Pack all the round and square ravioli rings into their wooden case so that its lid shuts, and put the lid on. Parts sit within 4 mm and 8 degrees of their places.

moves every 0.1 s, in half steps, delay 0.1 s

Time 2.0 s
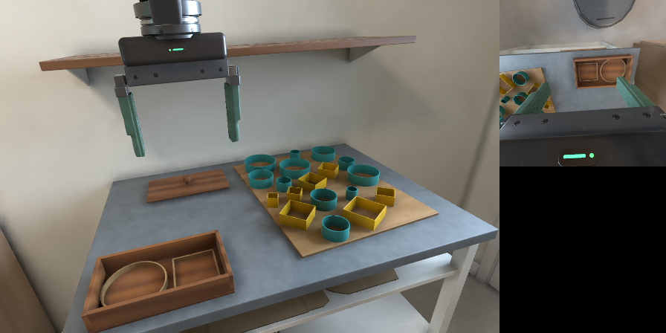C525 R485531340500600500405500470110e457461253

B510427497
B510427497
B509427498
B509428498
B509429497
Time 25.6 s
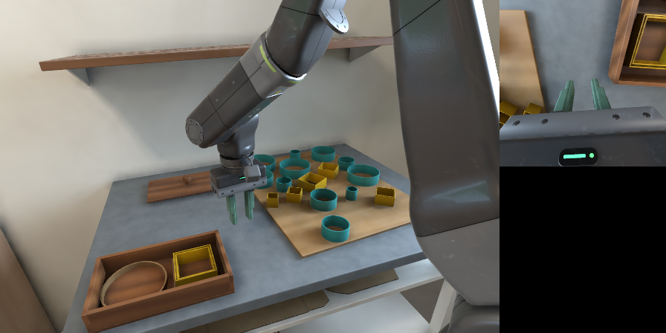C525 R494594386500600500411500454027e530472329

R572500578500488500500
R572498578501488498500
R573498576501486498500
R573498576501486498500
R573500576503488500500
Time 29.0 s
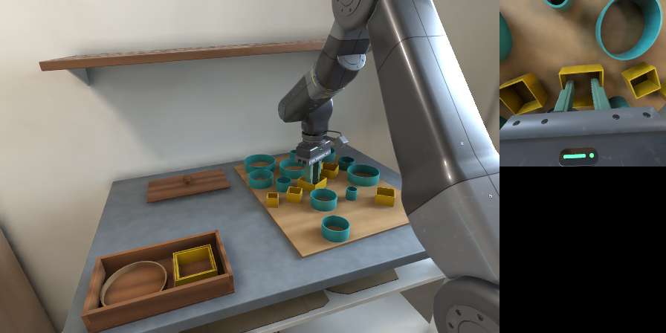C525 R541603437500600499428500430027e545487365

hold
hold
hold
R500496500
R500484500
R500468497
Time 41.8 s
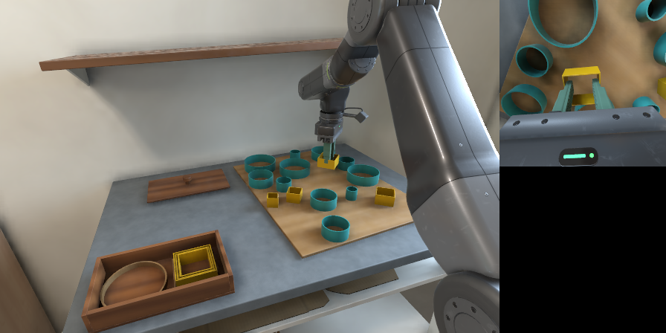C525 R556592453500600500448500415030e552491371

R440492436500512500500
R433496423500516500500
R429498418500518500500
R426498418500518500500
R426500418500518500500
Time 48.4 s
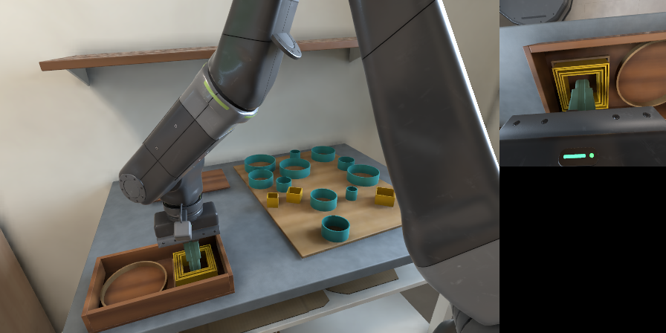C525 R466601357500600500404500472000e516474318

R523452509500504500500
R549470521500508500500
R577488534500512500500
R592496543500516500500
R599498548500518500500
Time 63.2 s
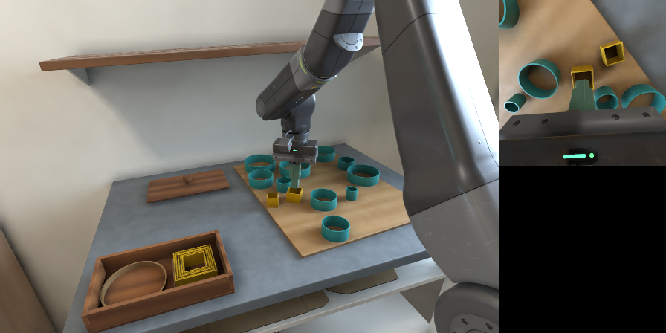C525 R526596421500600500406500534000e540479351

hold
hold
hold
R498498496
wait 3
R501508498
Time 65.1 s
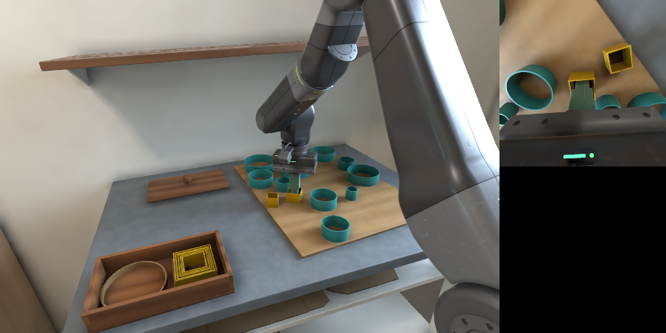C525 R525604421500600500406500534000e538481354

hold
hold
R501496498
R501484498
R498468499
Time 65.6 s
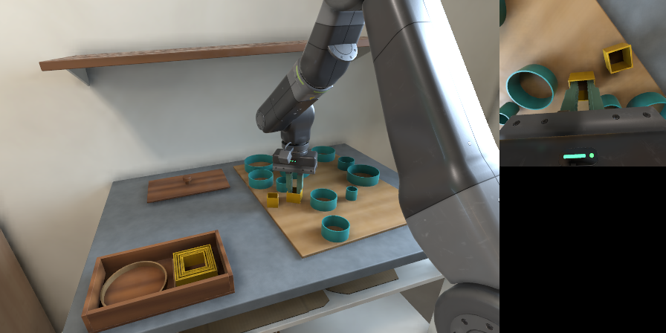C525 R526602421500600500406500534014e538481354

R498452496
R493444490500498500500
R477458473500492500500
R459478455500486500500
R443494436500482500500
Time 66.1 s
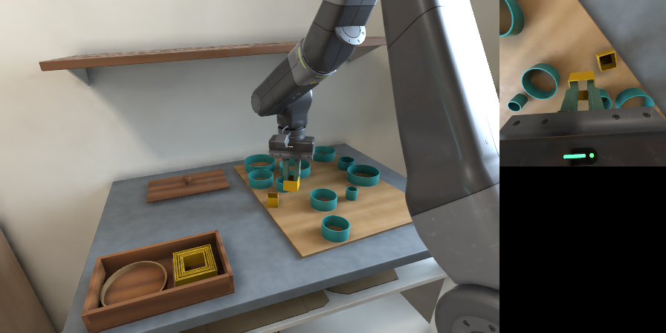C525 R520592415500600500404500528014e539476345

R433498423500480500500
R428498419500478500500
R428498419500478500500
R429500421499478502500
R429498421499476502500
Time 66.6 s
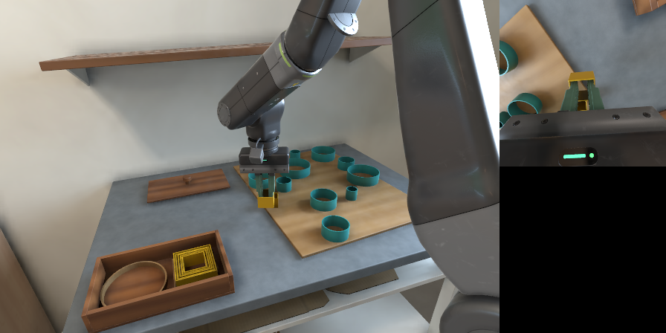C525 R501592394501600500400501508014e533472333

R428498419499476502500
R429498418499478502500
R430500419499478502500
R429500421500478500500
R428500419500478500500
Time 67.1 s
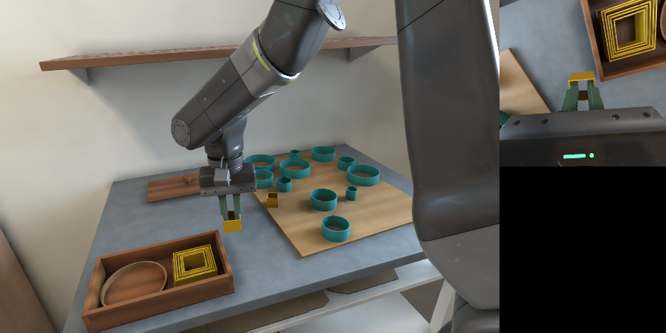C525 R481592373501600500401501487014e526471322

R431498422499478502500
R441498435499482502500
R457500451499486502500
R476506472499492502500
R491508488499496502500
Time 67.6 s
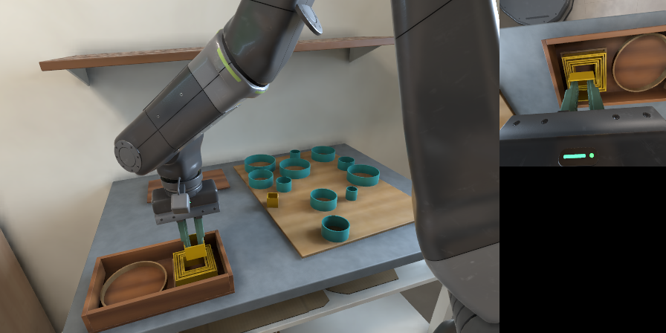C525 R466592357500600500404500472014e521472316

R500506497
hold
hold
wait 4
R503498502
hold
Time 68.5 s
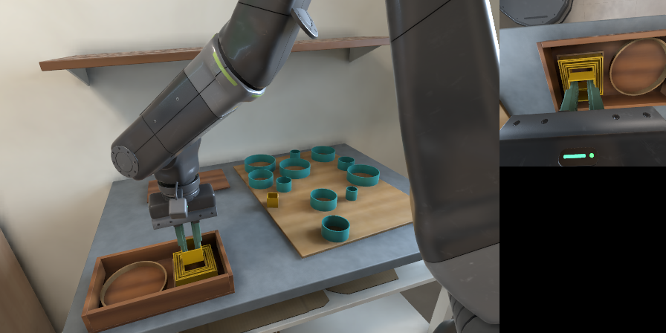C525 R466593357500600500404500471014e520472316

hold
hold
R502504497
R502508497
R503510500
R503510500
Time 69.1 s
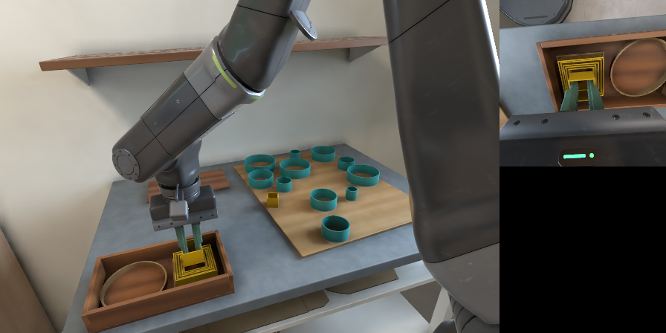C525 R466595357500600500404500471014e519472316

R503510500
R501510498
R503514500
R503518500
R503522500
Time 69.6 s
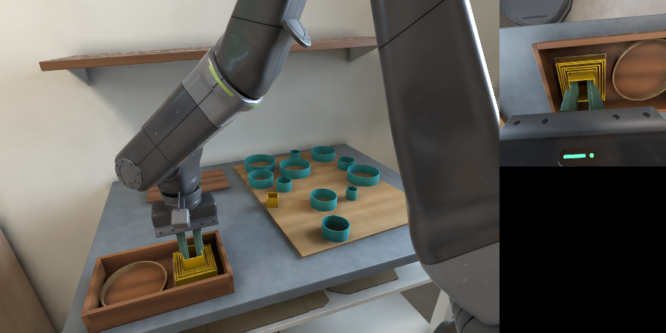C525 R466599357500600500404500471014e517474317

R503524500
R503520500
R503516500
hold
hold
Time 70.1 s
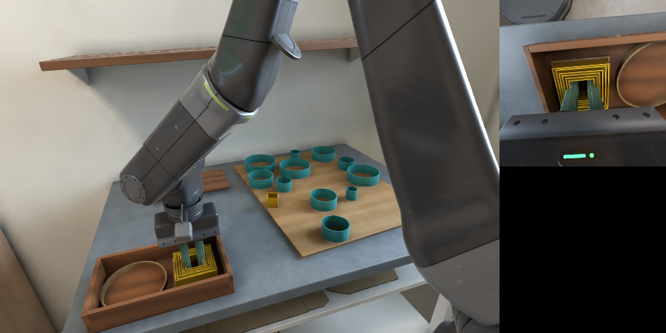C525 R466604357500600500404500471014e514476319

hold
R500500500500500500493
R500500500500500500493
R503498500500500500493
hold
R503498500500500500495
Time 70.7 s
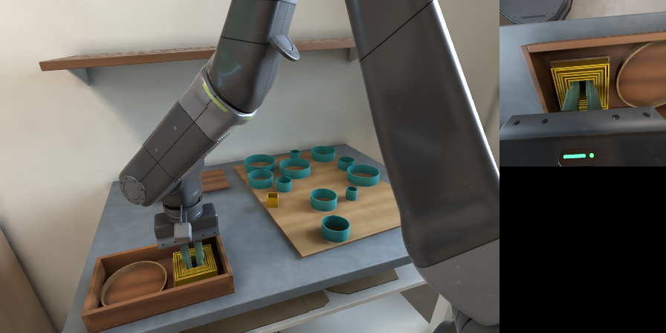C525 R466604357500600500404500471005e514476319

hold
R501492498
R501478498
R503464502
R507452508500502500500
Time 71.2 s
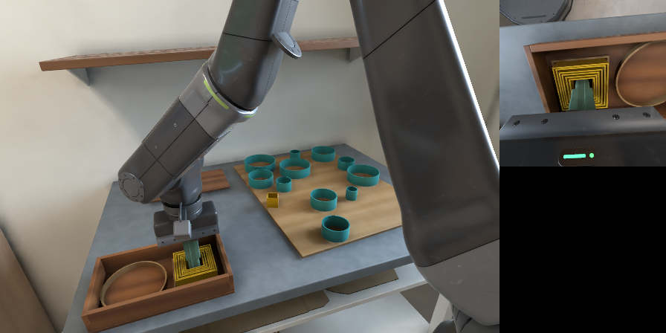C525 R466601357500600500404500471000e516474318

R519456521500504500500
R534474542500508500500
R547490562500512500500
R556498576500516500500
R563498583500518500500
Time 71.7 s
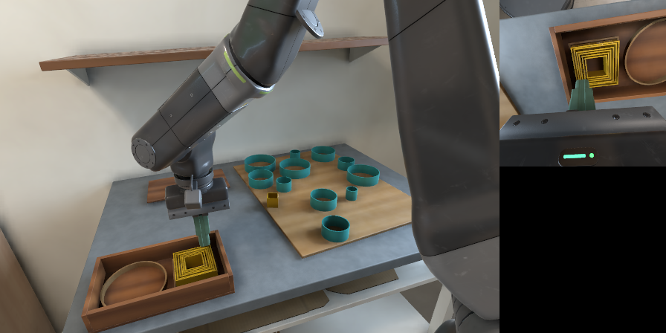C525 R474594368500600500402500479000e523472322

R566498583500518500500
R564500582503516500500
R563500583503516500500
R563498583500516500500
R564498582500518500500
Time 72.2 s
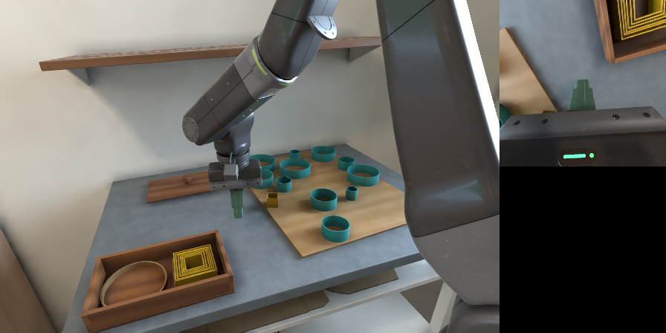C525 R491594391500600500400500495000e528474334

R564500582501518498500
R562498581501516498500
R555500573501514498500
R543502556503512500500
R528506536502508501500
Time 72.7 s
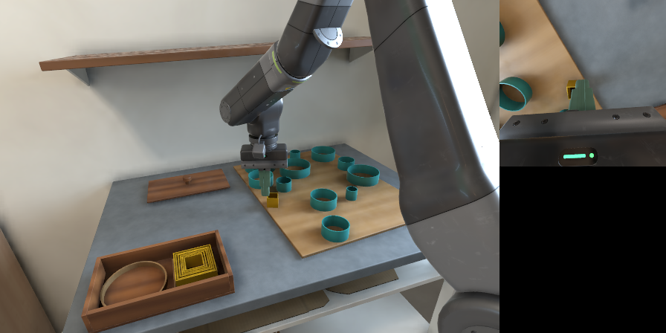C525 R507594412500600499400500510000e533478345

R514510515500504500500
R505510504
hold
hold
hold
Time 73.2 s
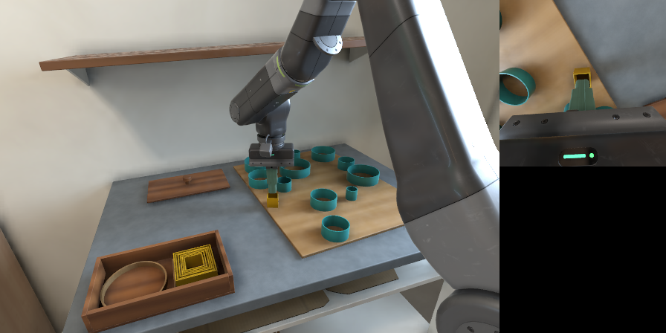C525 R510596416500600500401500512000e533479348

hold
hold
R500498497
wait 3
R501504498
R502510497
R502514497
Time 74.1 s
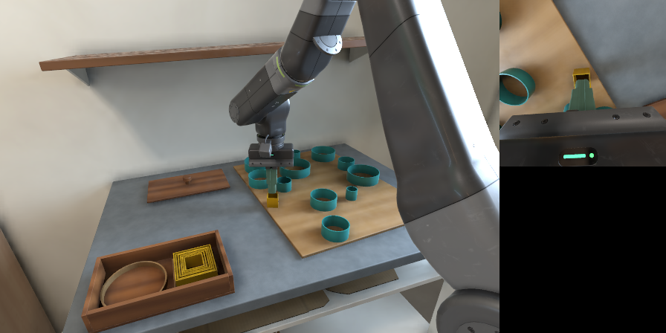C525 R510597415500600500401500512000e532479348

R501514498
R501516498
R501520498
R501520498
R501516498
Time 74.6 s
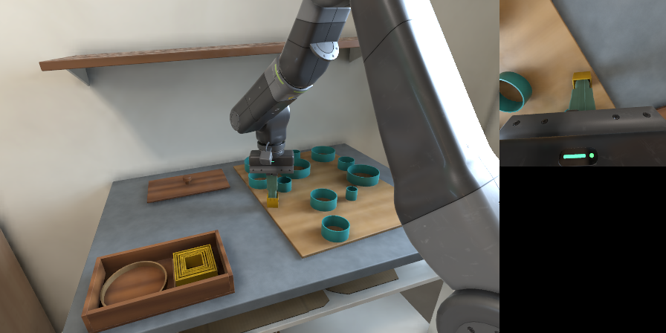C525 R510602415500600500401500512000e531481350

R501508498
hold
hold
R501498498500500500510
hold
hold
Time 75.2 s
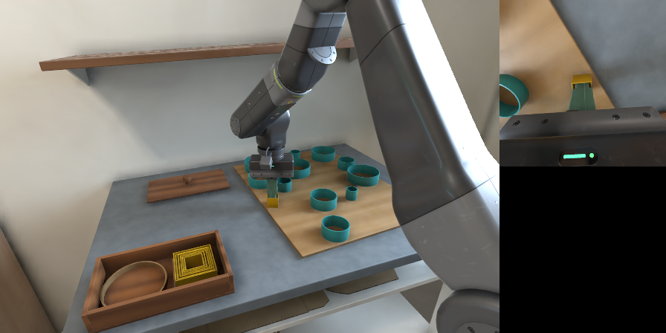C525 R510603415500600499401500512000e530482351

hold
R501496498
R501484498
R501470498
R500452497
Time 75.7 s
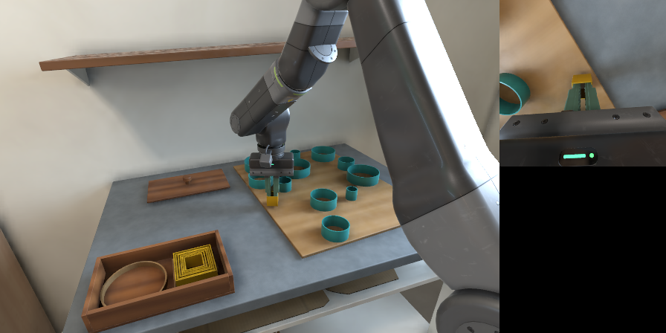C525 R510600415500600500401500512007e531480349

R494444491500498500500
R483456473500494500500
R468478452500490500500
R454492434500488500500
R444498421500484500500
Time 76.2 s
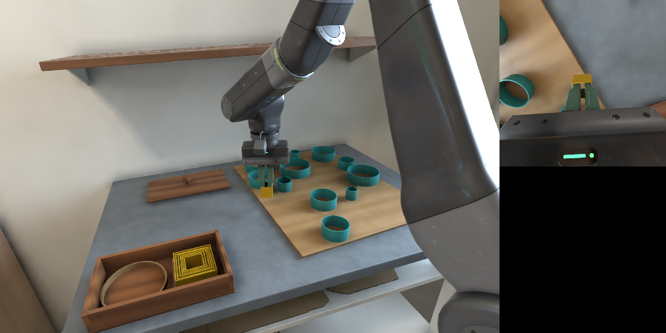C525 R503591406500600500400500506007e532475340

R438500415500482500500
R437498414500484500500
R440498413500484500500
R440498413499482502500
R438498415499482502500
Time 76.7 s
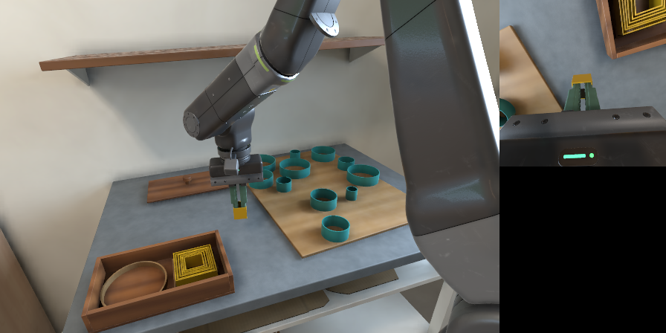C525 R485591383501600500401501489007e527472327

R438500415499482502500
R440500413499482502500
R442498417499484502500
R452498430500486500500
R464500448500490500500
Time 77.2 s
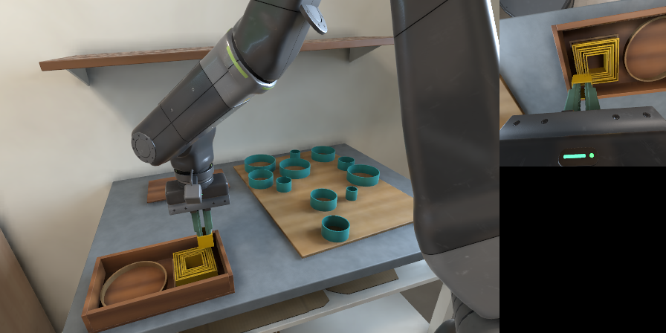C525 R469592361501600501403501474007e522471317

R480506470499494502500
R494508488
R501506496
hold
hold
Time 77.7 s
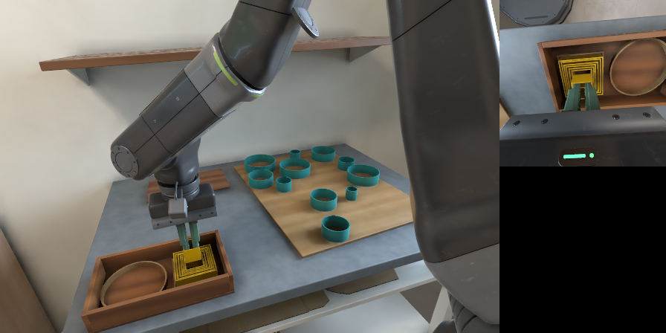C525 R466593357500600500404500471007e520472316

R502498501
hold
hold
R504498501
hold
hold
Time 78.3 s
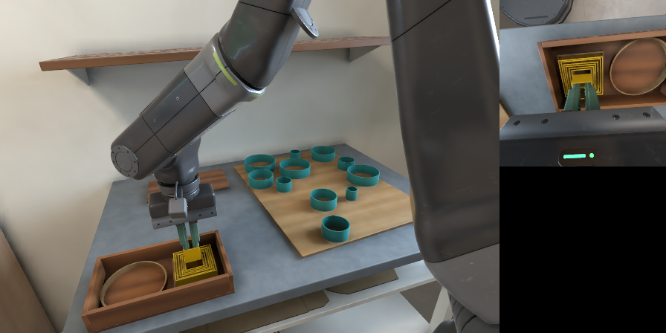C525 R466593357500600500404500472007e520472316

hold
R502504501
R503508500
R503512500
R503512500
R503510500
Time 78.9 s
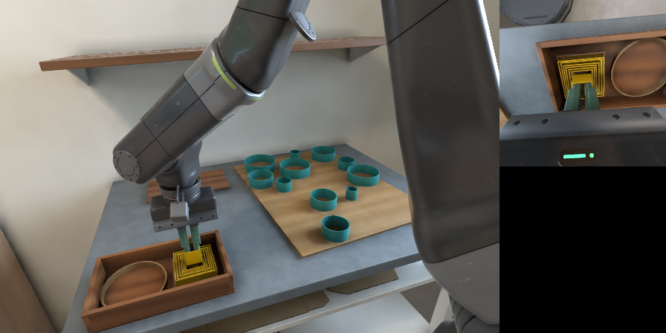C525 R466596357500600500404500472007e519473316

R501508498
R501512498
R503518500
R503522500
R503524500
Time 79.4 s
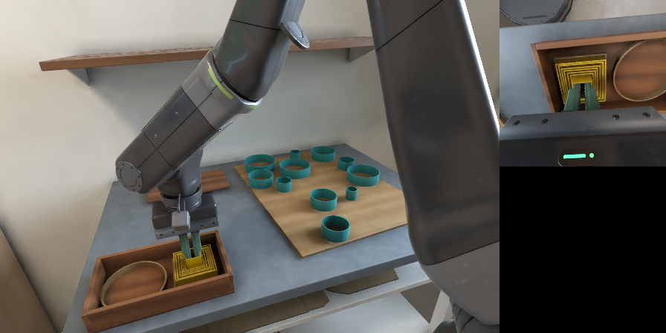C525 R466600357500600500404500472007e516474318

R503522500
R503516500
R502508501
hold
hold
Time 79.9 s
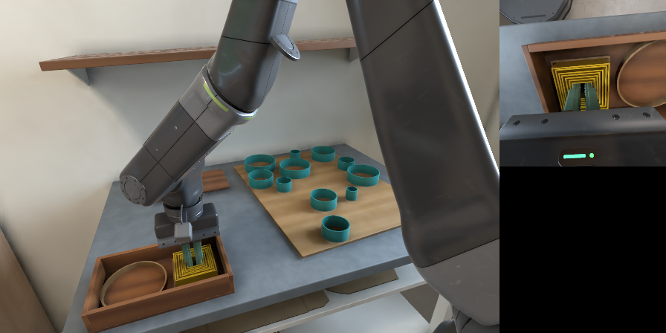C525 R466604357500600500404500472007e514476319

hold
R503498500500500500495
hold
hold
R501500498
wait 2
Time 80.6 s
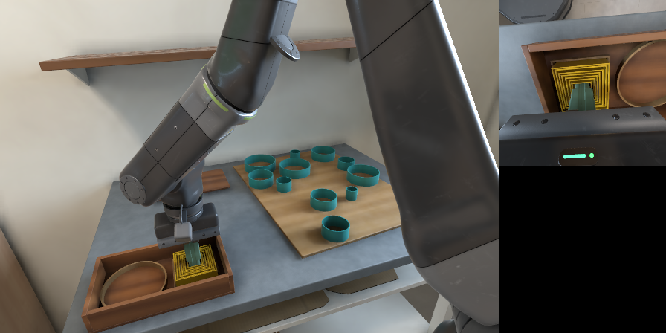C525 R466604357500600500404500472000e514476319

R503490500
R503476500
R503462502
R504450511
R510456530
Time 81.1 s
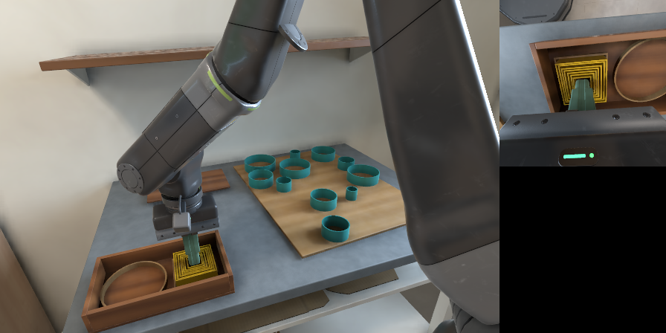C525 R466597358500600500404500472000e518473317

R520476557
R528492580
R530498594
R532500601
R534500602
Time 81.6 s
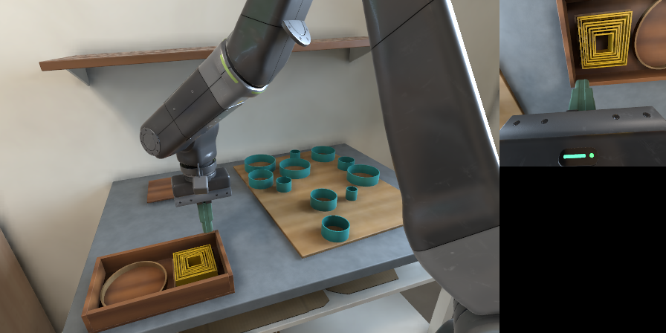C525 R473594380500600499404500472000e520475327

R534498602
R534498602
R534498602
R534498602
R534500602
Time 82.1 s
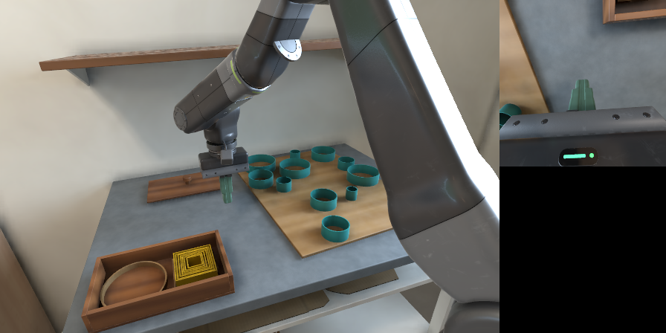C525 R482593408500600499404500471000e521481343

R532500601
R532498601
R532498601
R534498602
R532498601
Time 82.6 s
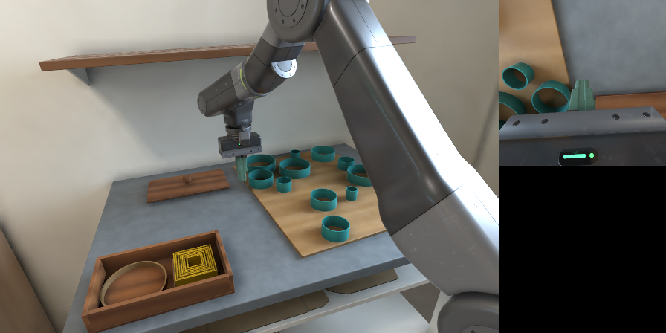C525 R491594436500600499404500471000e522492360

R532498601
R532500601
R534500602
R534498599
R529500589
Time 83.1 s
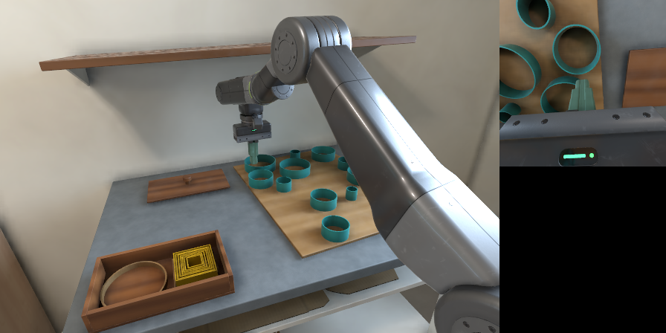C525 R500593464500600499404500472000e524511378

R524502572
R517506547
R507510520
R502508504
R501504498
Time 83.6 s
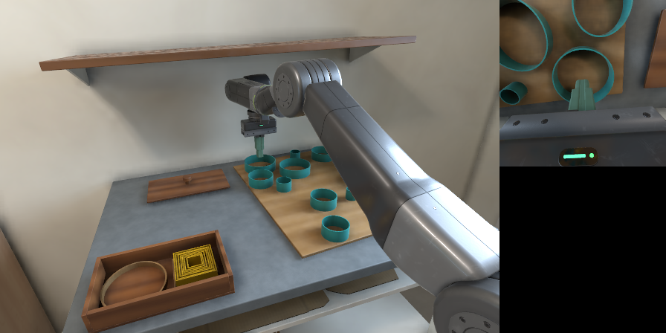C525 R504596476500600500404500471000e525523386

R501500498
hold
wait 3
R501498496
hold
hold
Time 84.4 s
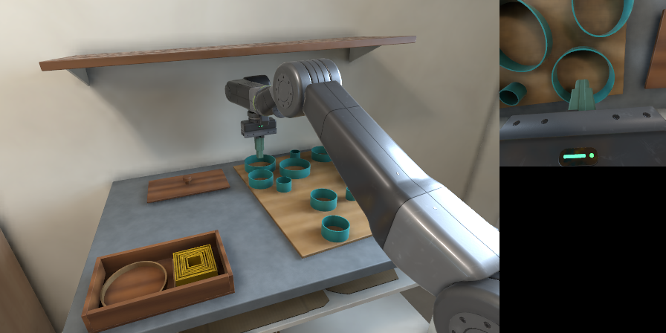C525 R504596476500600500404500472000e525523386

hold
R500506497500500500540
R500516497500500500540
R501524498500500500540
R501526498500500500540
R502522497500500500540
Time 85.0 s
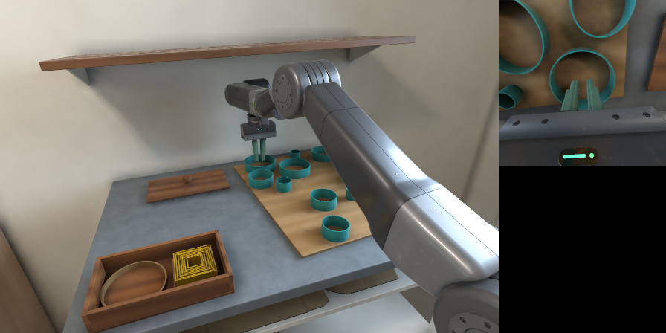C525 R503600476500600500404500472034e524525387

R502518497500500500533
hold
R501502498
hold
hold
R501498498502500501513
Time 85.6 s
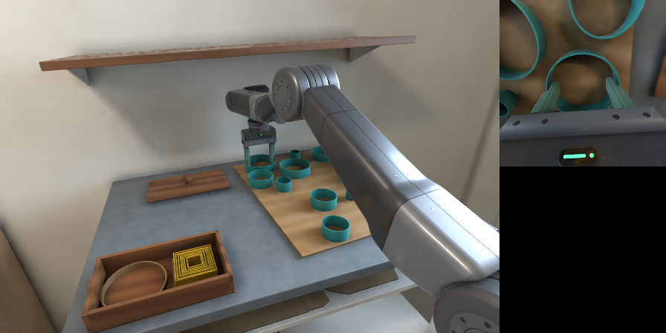C525 R503603475500600500404500472075e524525387

hold
R501498498500500500500
hold
R501490498
R501476498
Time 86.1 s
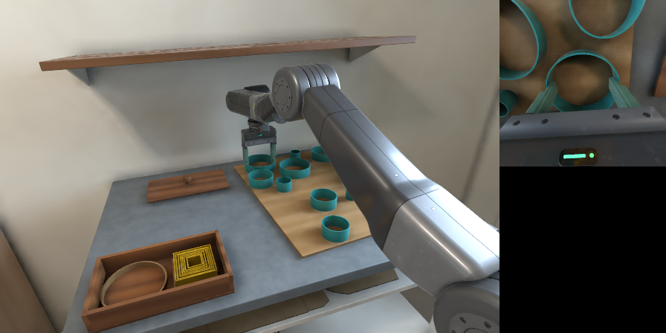C525 R503603476500600500404500472085e524525387

R501460496
R498444493
R491446481
R482468460
R470486436
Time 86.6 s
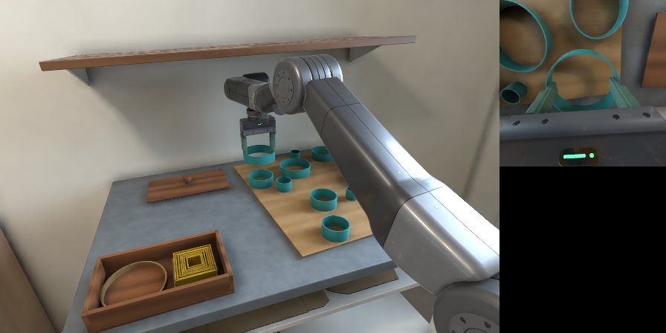C525 R502592473500600500404500472085e524517383

R458494415
R454496407
R454498404
R454498404
R454498404
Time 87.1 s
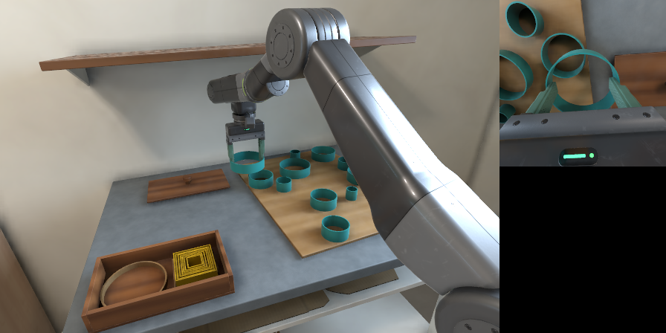C525 R490591450500600500404500472085e520499366

R454498404
R454498404
R454496404
R454496404
R453498406
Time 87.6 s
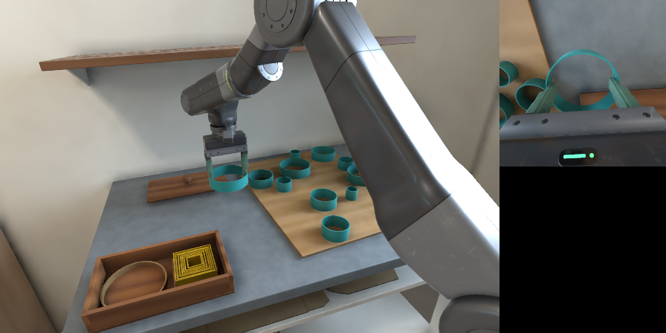C525 R477591424500600500404500472085e516488351

R453498406
R454498404
R454498404
R456498405
R456498405
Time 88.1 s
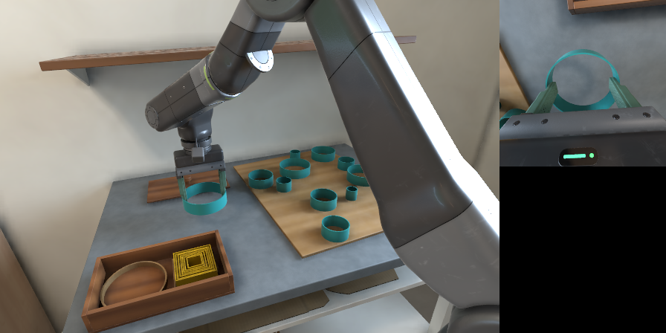C525 R463591398500600500404500472085e513482336

R456498405
R454498404
R454498404
R456498405
R456498405
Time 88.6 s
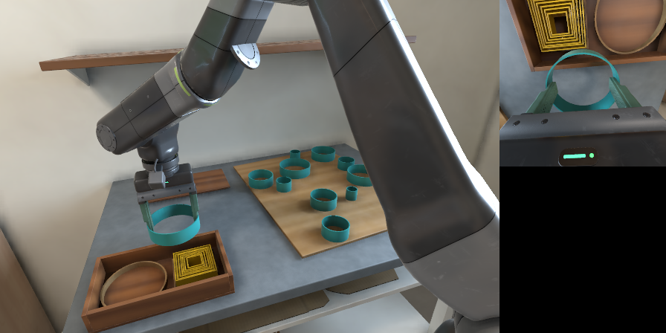C525 R450591372500600500404500472085e509480323

R456498405
R458498415
R468498432
R479502455
R492506477
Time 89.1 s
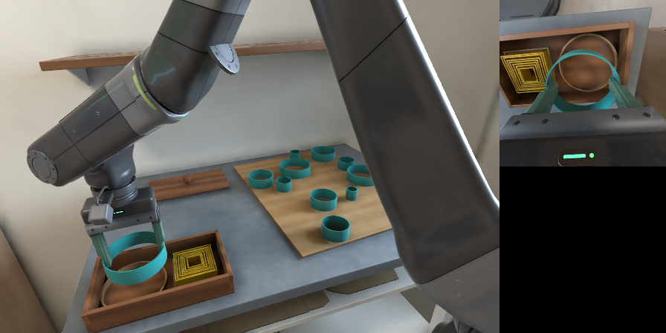C525 R439591351500600500404500472085e505480314

R499508492
hold
hold
hold
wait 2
R503498502
